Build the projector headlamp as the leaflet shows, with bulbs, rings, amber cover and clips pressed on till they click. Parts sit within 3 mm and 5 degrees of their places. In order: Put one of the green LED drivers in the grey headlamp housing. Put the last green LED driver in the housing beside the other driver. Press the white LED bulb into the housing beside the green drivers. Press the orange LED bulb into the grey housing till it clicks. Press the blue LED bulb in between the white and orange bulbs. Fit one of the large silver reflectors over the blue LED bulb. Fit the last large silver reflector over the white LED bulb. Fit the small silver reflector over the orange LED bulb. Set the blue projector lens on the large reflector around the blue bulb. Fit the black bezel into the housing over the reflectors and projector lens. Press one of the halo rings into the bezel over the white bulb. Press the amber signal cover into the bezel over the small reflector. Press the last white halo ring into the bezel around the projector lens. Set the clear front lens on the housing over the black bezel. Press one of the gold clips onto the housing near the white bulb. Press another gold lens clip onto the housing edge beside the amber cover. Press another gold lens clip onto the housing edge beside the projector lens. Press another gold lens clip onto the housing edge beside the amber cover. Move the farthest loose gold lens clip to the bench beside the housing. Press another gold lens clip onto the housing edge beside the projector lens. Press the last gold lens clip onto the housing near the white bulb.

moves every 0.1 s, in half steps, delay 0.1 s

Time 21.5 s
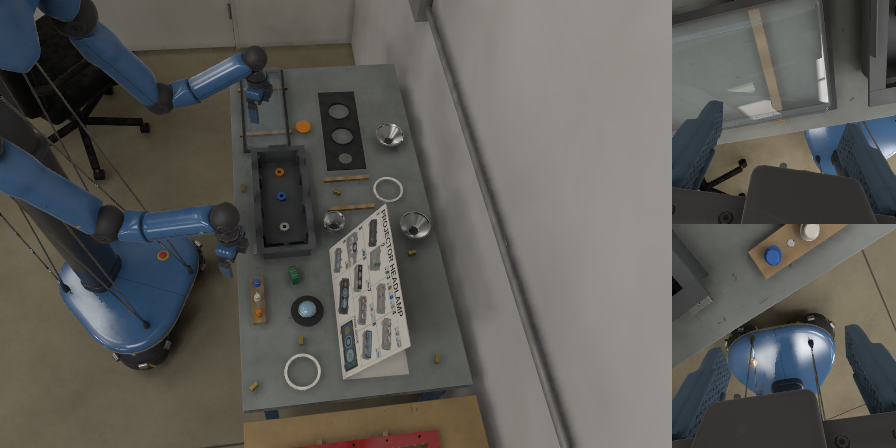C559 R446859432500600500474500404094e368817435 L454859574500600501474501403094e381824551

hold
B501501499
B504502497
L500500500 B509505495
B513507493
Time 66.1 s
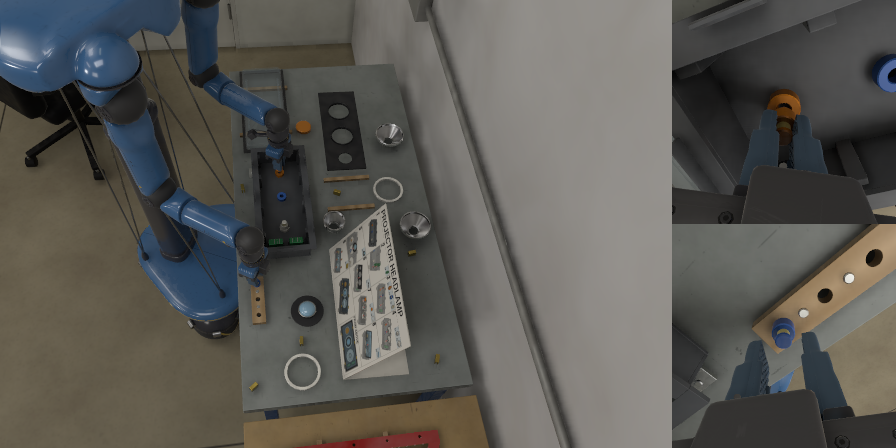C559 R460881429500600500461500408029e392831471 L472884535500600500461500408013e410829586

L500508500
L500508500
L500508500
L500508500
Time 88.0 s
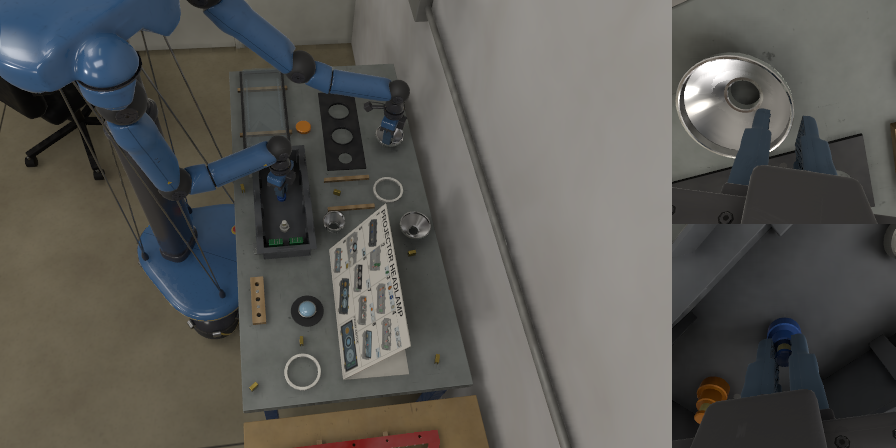C559 R475887510500600499459499409013e402830478 L566880565500600500460500408023e488804571

R499506501500492500500
hold
R497506500503502500500
R497506500503506500500
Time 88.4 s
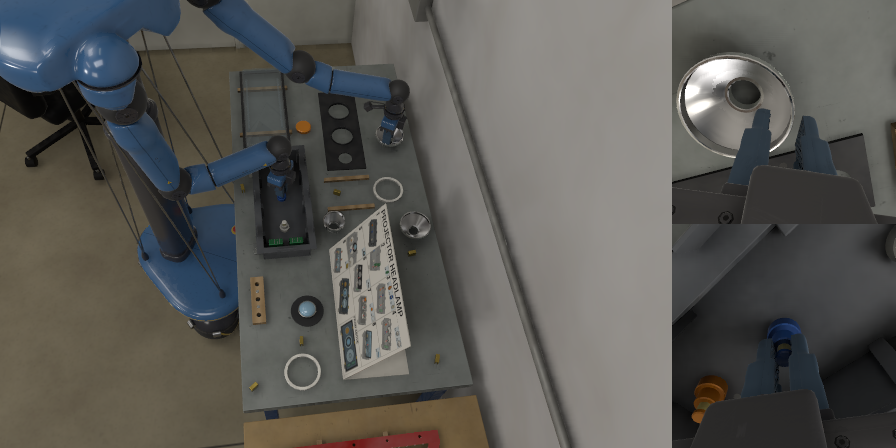C559 R475887510500600500461500408013e402830477 L566880565500600500460500408023e488804571

hold
R496506501500500500500
R494506500500494500500
R494506503
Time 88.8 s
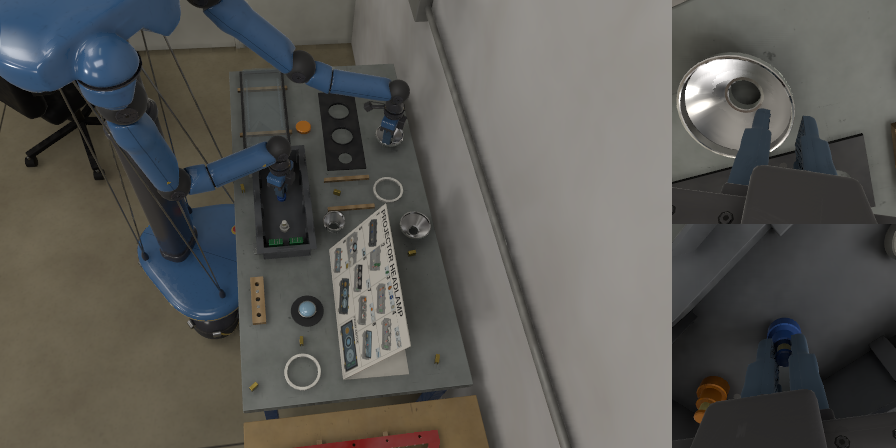C559 R475887510501600500461500408013e401830477 L566880565500600500460500408023e488804571

hold
R494506503500504503500
R496506504500506503500
R494506505501502501500
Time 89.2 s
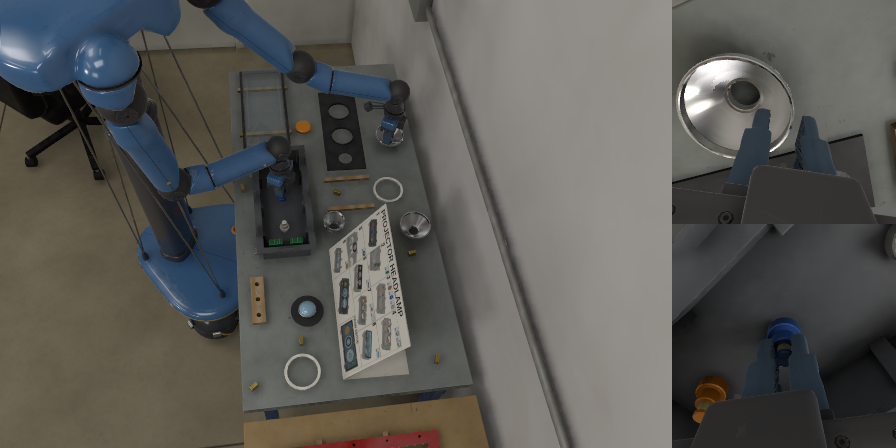C559 R475887510500600500460500408013e402830477 L566880565500600500460500408023e488804571

R495506507501496501500
R497506506501492501500
R497506506501496501500
R500506506503504500500
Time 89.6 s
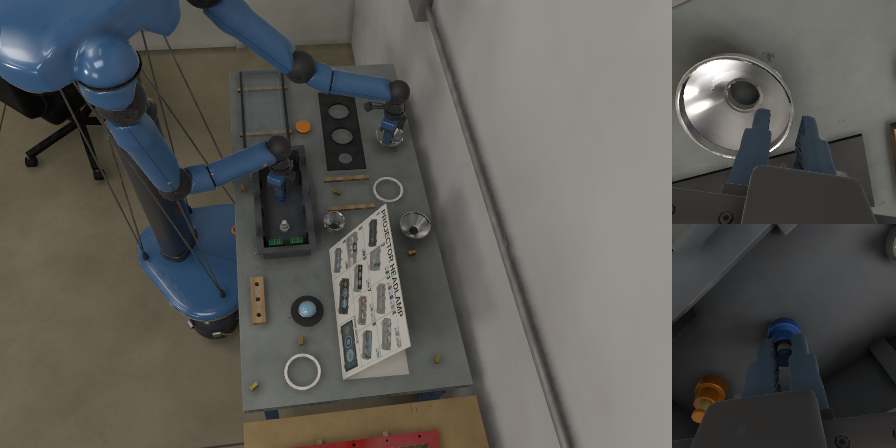C559 R475887510500600499462499408013e402830478 L566880565500600500460500408023e488804571

R500506506503508500500
R500506506503504500500
R501506504501496501500
R501506501501492501500
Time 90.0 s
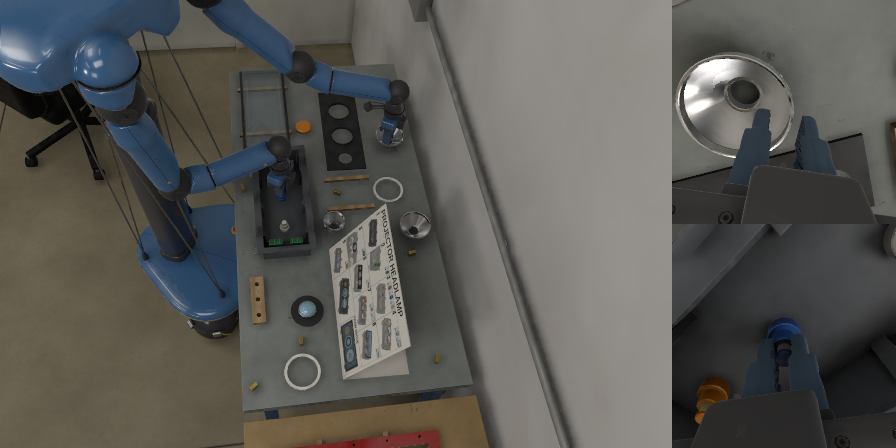C559 R475887510500600499459499409013e402830478 L566880565500600500460500408023e488804571

hold
R500504503501502499500
R500504500501506499500
R499506499
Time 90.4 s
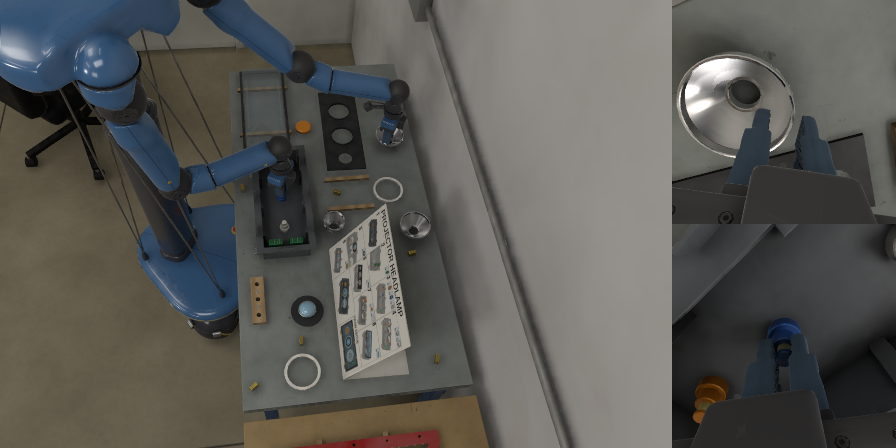C559 R475887510500600499461499408013e403830478 L566880565500600500460500408023e488804571

R499506499500498500500
R496506498500494500500
hold
R494506497500500500500
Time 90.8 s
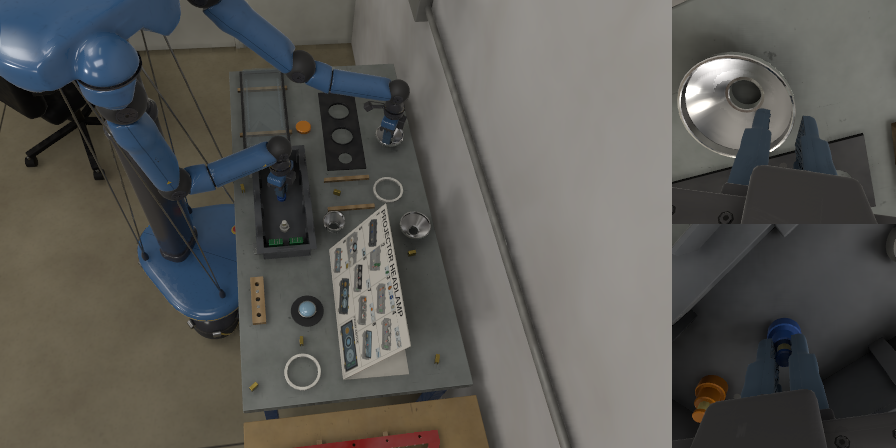C559 R475887510500600500462500408013e402830477 L566880565500600500460500408023e488804571

R493506498500506500500
hold
R493506501
R491506502500496503500
